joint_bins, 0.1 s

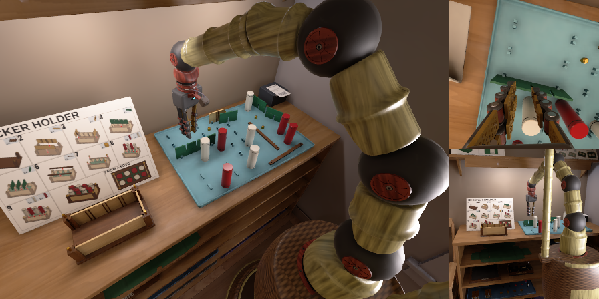R joints -15 16 24 77 0 62 -5, 637 168 925, 0 0 -100, 35 -94 0, 26. Torso joints 70. Base. Camera 58 383 1458, 58 -38 -72, -49 -87 7

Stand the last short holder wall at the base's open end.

131 130 127 126 128 128 150 50 128 128 128 128
